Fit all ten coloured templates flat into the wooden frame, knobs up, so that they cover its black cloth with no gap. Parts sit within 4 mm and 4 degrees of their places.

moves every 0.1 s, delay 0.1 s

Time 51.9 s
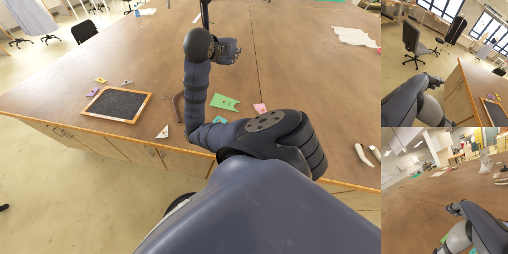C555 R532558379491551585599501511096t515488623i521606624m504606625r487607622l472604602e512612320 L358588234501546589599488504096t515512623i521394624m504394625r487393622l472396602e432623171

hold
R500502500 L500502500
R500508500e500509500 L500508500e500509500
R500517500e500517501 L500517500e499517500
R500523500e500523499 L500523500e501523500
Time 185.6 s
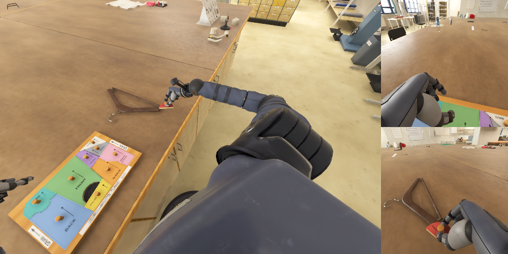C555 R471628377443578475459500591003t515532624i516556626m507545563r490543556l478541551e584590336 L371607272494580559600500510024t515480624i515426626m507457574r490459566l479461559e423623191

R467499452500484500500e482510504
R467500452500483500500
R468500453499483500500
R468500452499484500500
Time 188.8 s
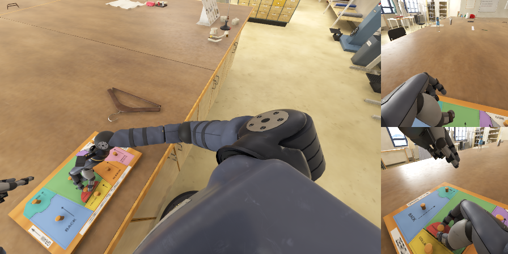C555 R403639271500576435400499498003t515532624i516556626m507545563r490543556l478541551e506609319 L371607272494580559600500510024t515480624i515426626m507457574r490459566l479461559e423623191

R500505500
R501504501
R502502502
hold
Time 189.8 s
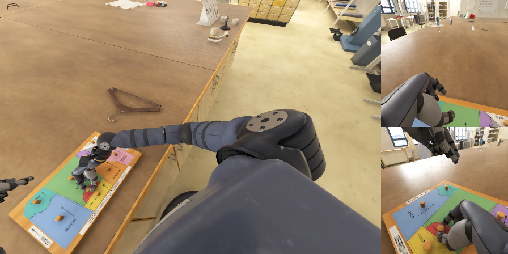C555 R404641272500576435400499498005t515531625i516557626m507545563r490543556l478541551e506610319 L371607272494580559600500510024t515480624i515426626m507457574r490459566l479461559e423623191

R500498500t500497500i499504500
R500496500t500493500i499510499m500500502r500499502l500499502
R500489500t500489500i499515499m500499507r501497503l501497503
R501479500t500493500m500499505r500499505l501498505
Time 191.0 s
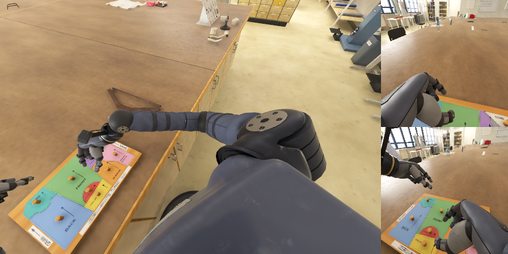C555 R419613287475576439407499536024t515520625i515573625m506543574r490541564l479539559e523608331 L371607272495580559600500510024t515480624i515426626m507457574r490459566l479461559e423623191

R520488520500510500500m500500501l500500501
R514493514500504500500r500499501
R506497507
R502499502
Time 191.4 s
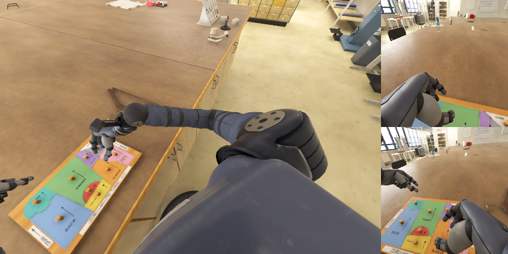C555 R426608295468576443412499548024t515520625i515573625m506543574r490540566l479539560e533608334 L371607272494580559600500510024t515480624i515426626m507457574r490459566l479461559e423623191

R500500500 L500500500
hold
hold
hold
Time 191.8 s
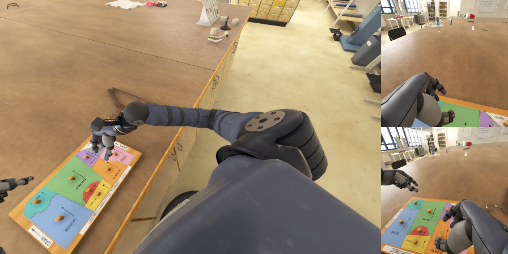C555 R426608295468576443412499548024t515520625i515573625m506543574r490540566l479539560e533608334 L371607272494580559600500510024t515480624i515426626m507457574r490459566l479461559e423623191

hold
hold
hold
hold
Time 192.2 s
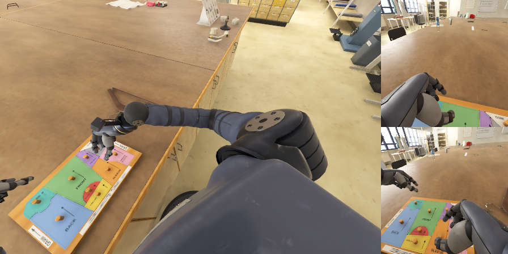C555 R426608295468576443412499548024t515520625i515573625m506543574r490540566l479539560e533608334 L371607272494580559600500510024t515480624i515426626m507457574r490459566l479461559e423623191

hold
hold
hold
hold
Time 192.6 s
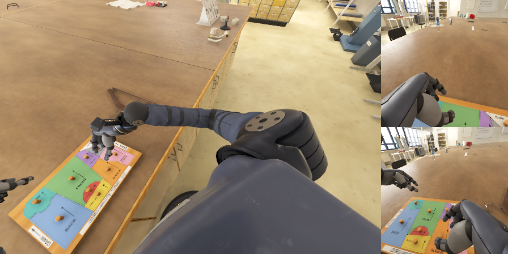C555 R426608295468576443412499548024t515520625i515573625m506543574r490540566l479539560e533608334 L371607272494580559600500510024t515480624i515426626m507457574r490459566l479461559e423623191

done
